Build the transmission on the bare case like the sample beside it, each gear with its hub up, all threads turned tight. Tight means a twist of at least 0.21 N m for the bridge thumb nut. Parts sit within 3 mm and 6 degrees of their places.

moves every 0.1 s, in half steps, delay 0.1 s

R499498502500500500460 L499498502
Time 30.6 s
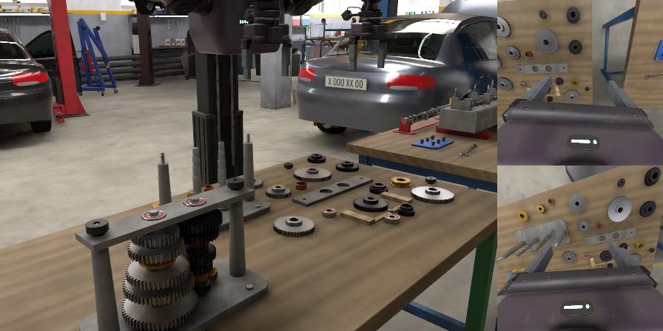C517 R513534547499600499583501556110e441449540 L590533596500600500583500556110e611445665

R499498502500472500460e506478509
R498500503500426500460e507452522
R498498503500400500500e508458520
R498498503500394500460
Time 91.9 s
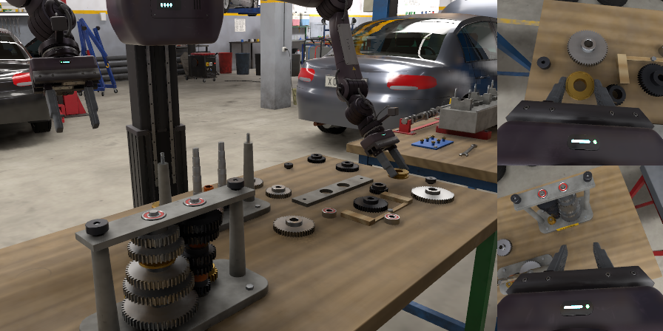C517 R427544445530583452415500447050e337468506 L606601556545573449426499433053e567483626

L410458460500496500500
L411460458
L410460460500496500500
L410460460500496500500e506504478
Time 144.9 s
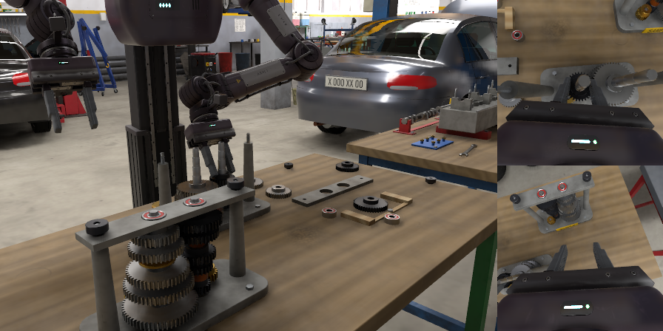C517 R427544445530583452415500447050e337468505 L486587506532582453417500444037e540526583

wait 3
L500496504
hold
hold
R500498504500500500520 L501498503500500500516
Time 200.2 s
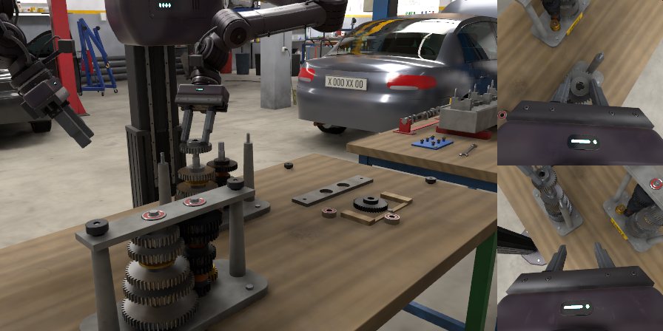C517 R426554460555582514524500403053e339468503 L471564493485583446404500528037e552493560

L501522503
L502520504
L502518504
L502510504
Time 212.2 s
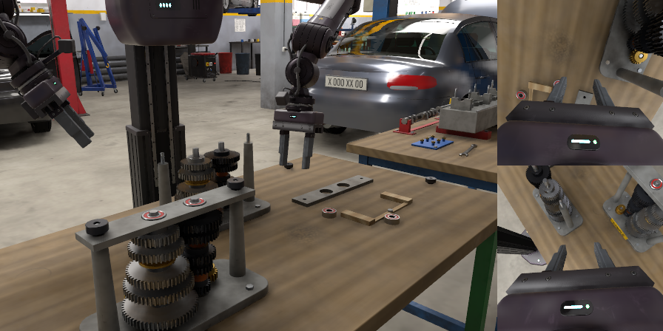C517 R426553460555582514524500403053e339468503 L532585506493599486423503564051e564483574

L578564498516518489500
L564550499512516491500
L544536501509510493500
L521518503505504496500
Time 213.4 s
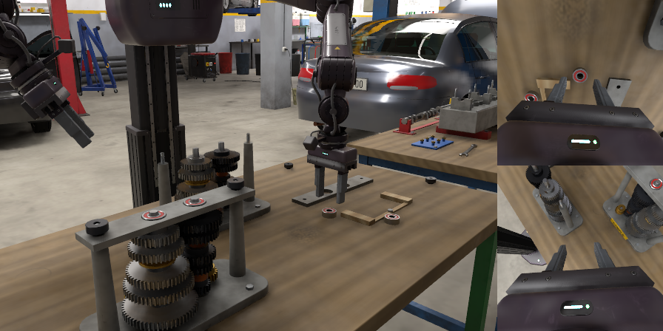C517 R426554460555582514524500403053e339468504 L549604505500600500433500574051e556490564

L501536503
L501528503
L501516503
hold
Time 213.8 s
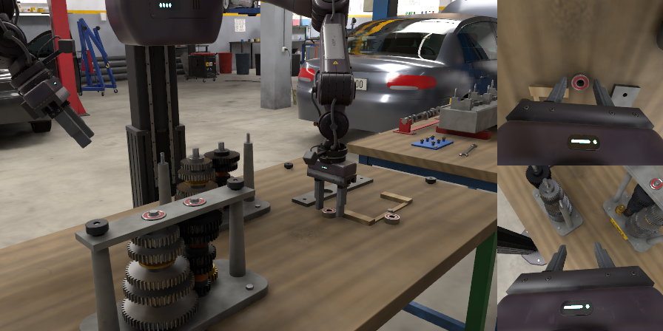C517 R426554460555582514524500403053e339468504 L549611505500600500433500574051e554493562

hold
hold
hold
L500498500500500500460
L499498502500500500460
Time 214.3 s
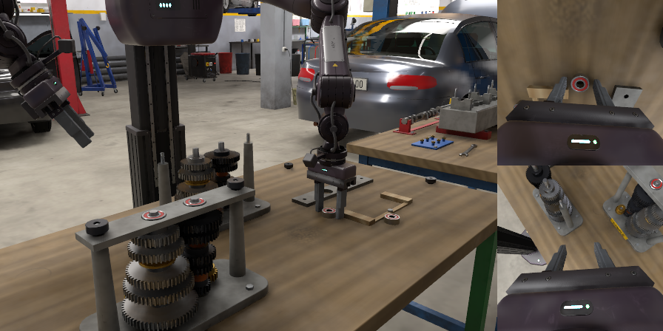C517 R426553460555582514524500403053e339468504 L549611505500600500433500574051e554494562

L501498503500500500460
hold
hold
L498500503500500500460
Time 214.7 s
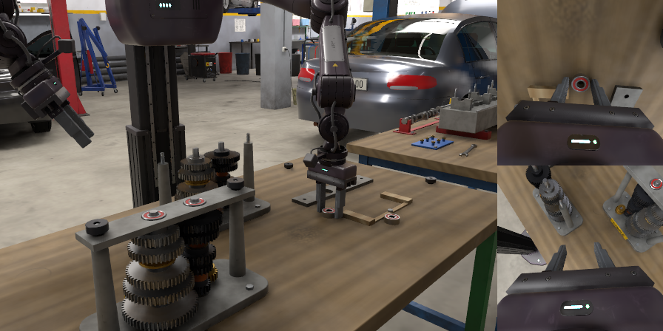C517 R426553460555582514524500403053e339468504 L549611505500600500433500574034e554494562

L498500503498500499490
L501500503500502500490
L501496503500500500490
L498474503
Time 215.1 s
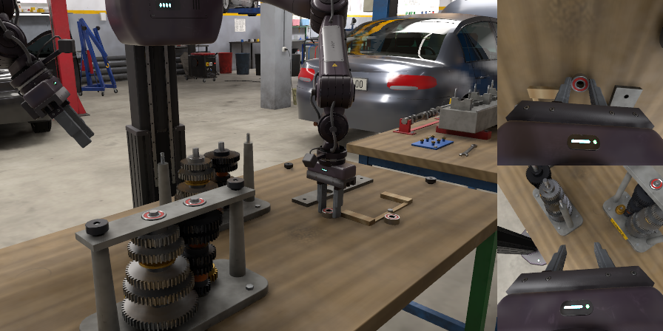C517 R426553460555582514524500403053e339468504 L549611505500600500434500575033e554494562

L493450503500498500500
L476430504500492500500
L459418506500484500500
L448416506500480500500
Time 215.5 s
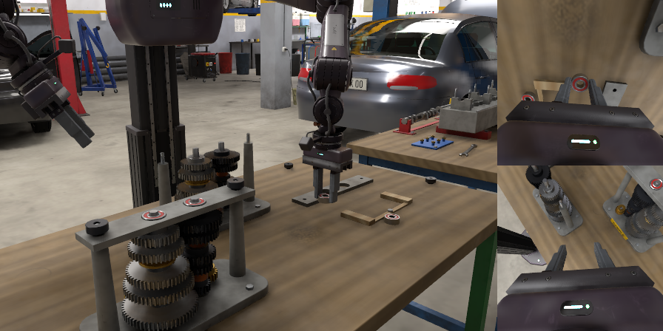C517 R426553460555582514524500403053e339468504 L544597505501600500429501570033e559486566

L440422506502478501500
L431430506502474501500
L424438506500472500500e495482485
L420446506500470500500e488486477
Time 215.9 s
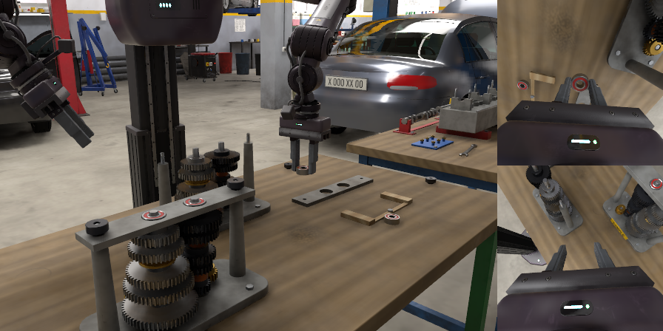C517 R426553460555582514524500403053e339468504 L531583506500600500418500557033e560482566

L414450507500468500500e484488472
L410456507500468500500e477478461
L410458507500466500500e470462452
L410460507502466501500e464450448
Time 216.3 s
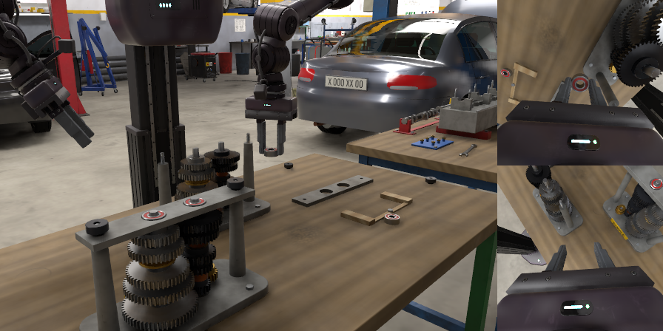C517 R426554460555582514524500403053e339468504 L512572506501600500407501536033e557478560

L410462507499466502500e456454445
L413464509500466500500e454462452
L418468509500468500500e451462454
L440482506500478500500e464478467
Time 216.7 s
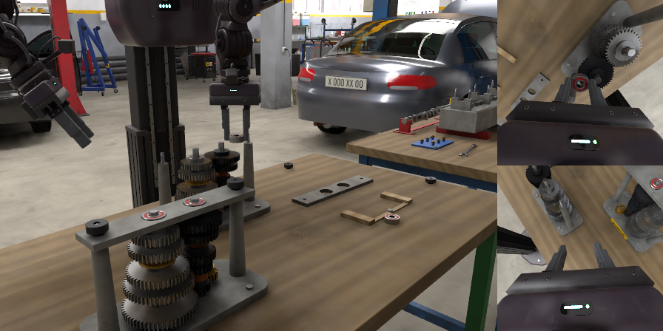C517 R426554460555582514524500403053e339469504 L492564508501600500401501510033e548468549

L466498506499486502500e480496483
L488504504e490506494
hold
hold
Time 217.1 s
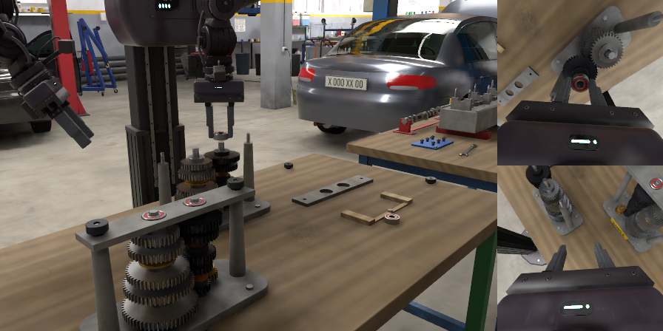C517 R426554460555582514524500403053e339469503 L485564508500600500400500501033e543466544

L502496501500500500500
hold
hold
hold
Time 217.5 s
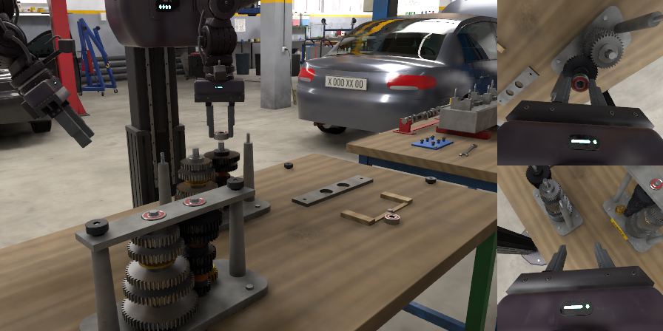C517 R426553460555582514524500403053e339469504 L485563508500600500400500501033e543466544

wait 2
L500502504
L500506504
L501508503
L501508503
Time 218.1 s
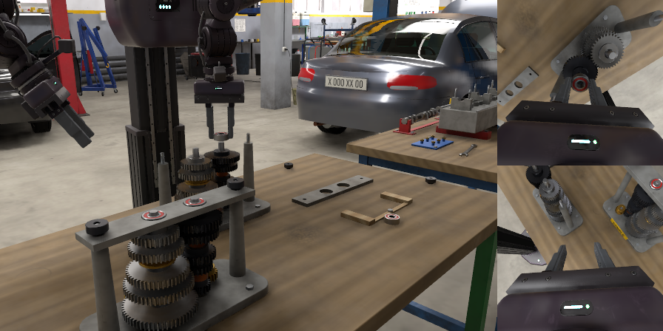C517 R426553460555582514524500403053e338469504 L485564508500600500400500501033e542466544

L500508504
L500510504
L501512503
L501516503
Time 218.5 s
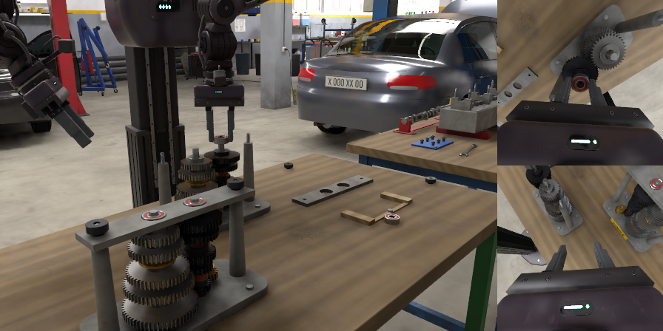C517 R426553460555582514524500403053e338469504 L485566508500600500400500501033e542467544

hold
hold
L501522503
L501530503
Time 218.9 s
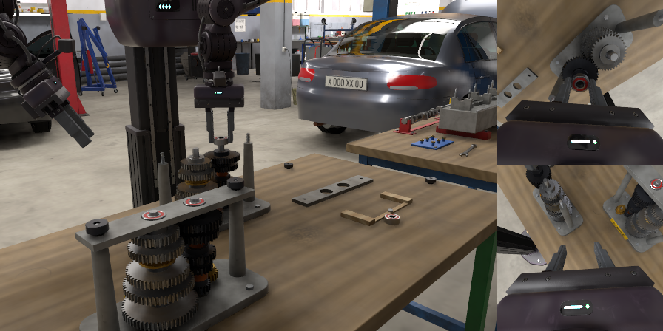C517 R426553461555582514524500403053e339469504 L485566508500600500400500501033e542468544

L501534505
L501536505
L501536505
L501536505
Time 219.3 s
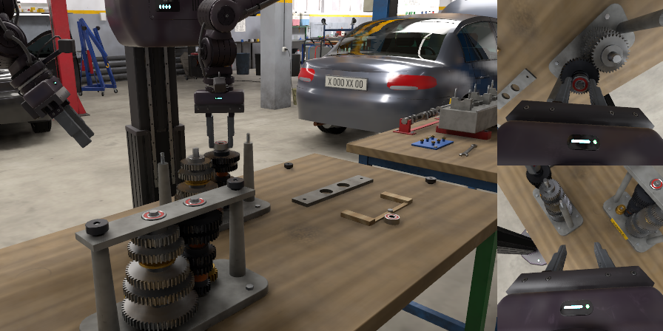C517 R426553461555582514524500403053e339469503 L485570508500600500400500501033e541470543

hold
L501524505
L501512505
L501502505
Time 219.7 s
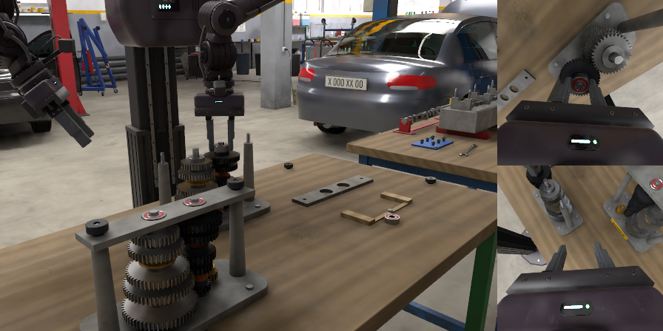C517 R426553461555582514524500403053e339469503 L485571508500600500400500502033e541471543

L501498505
hold
hold
hold
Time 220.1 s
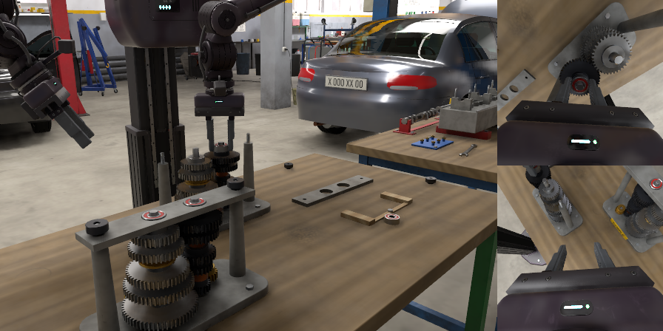C517 R426554460555582514524500403053e338469504 L485571508500600500400500502033e542471543

L501498505500500500517
hold
hold
hold
hold
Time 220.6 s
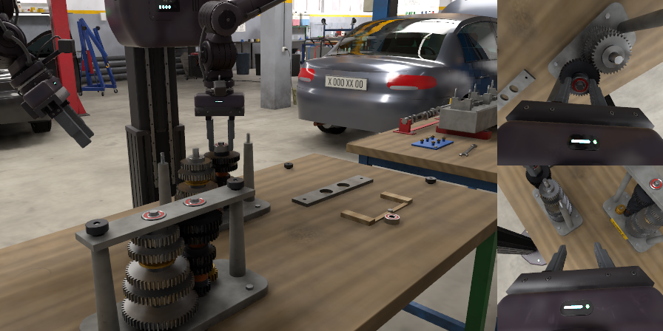C517 R426553460555582514524500403053e338469504 L485571508500600500400500502048e542471544

hold
L500496500
L500474500
L506452501
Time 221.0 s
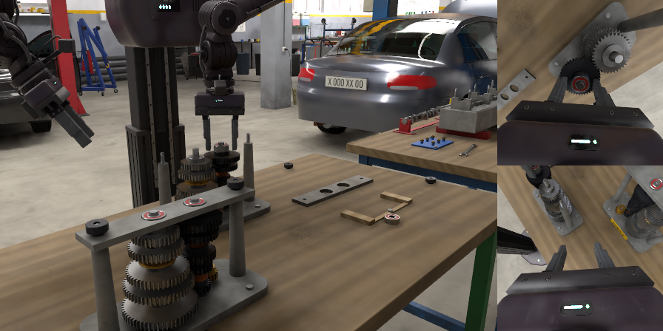C517 R426554460555582514524500403053e339469504 L485569508500600500400500502050e542469544

L533458499498494499500
L563478496497488498500
L587504491494486499500
L595526489492486498500
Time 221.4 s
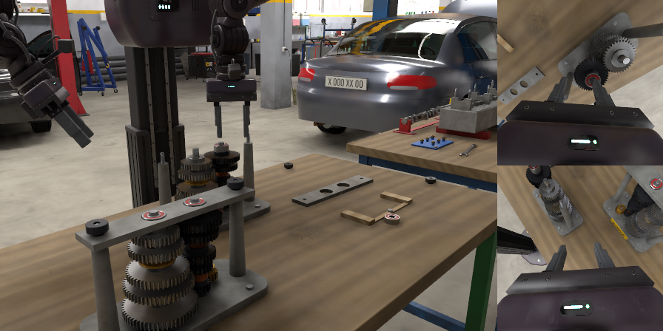C517 R425553461555582514524500403053e338469504 L494563507501600498400501496050e547466548

L598536489490484497500
L596538488490484497500e533508538
L595538489492484498500
L595538489492484498500
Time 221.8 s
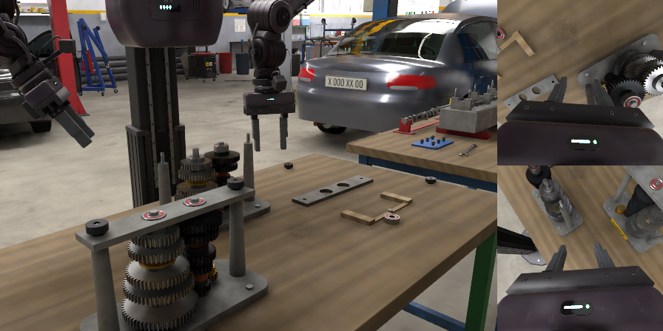C517 R426554460555582514524500403053e338469504 L519572503504600491402502482050e558468560

L597538490489484498500
L598538489489484498500
L598538489492486498500
L595540489492486498500
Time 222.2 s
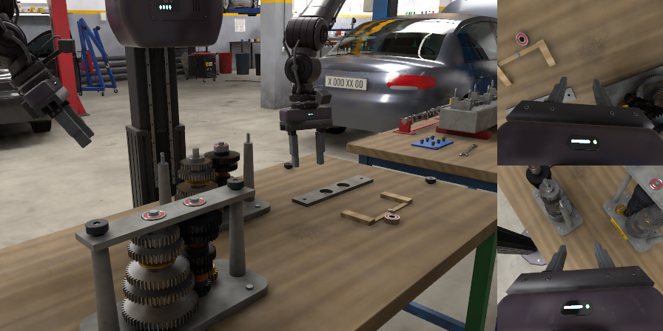C517 R426553460555582514524500403053e338469504 L538580500506599486404502471050e562471566

L595538489490484497500
L595536489490484497500
L597536490490484497500
L595538489490484497500
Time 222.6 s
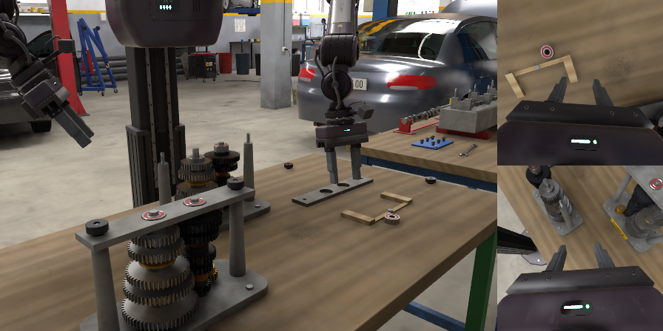C517 R426553460555582514524500403053e338469504 L562590497511597480409502459050e564478571

L595538489492484498500e490530489
L591536489492486498500e486530485
L571526491492488498500e487526487
L549518497494492499500
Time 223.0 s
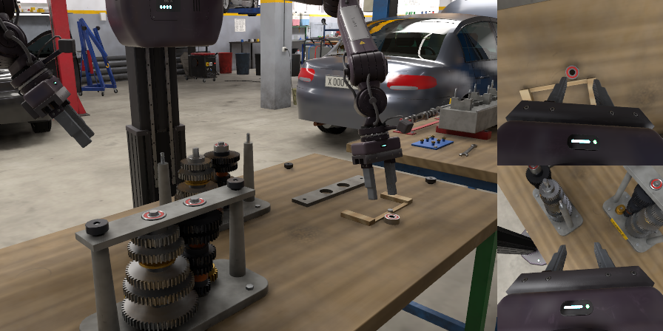C517 R426553460555582514524500403053e338469504 L580598495515596477414501450050e562483570

L523508500
L506500501
hold
hold
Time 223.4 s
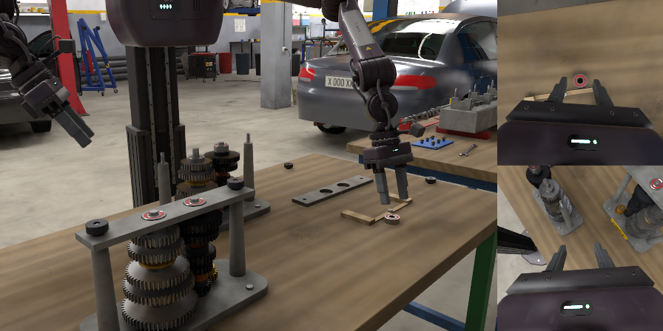C517 R426553460555582514524500403053e338469504 L585599494515596475415500448050e561485569

hold
hold
L500500504
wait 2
L498498503
hold
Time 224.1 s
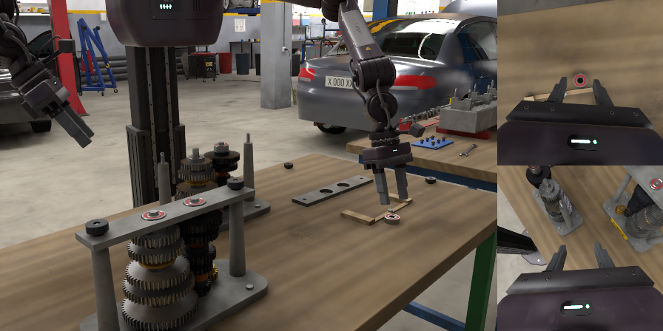C517 R426553460555582514524500403053e338469504 L584600494515596475415500448050e561485569

hold
L499514502
L499532502
L497540501
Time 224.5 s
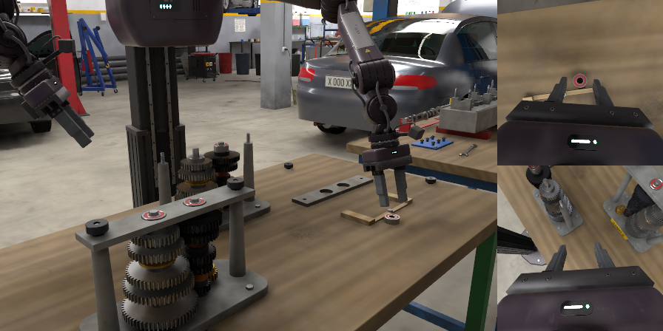C517 R426553460555582514524500403053e338469504 L584602494515596475415500448050e561486568

L498538499
L501530503
L500520504
L500510504
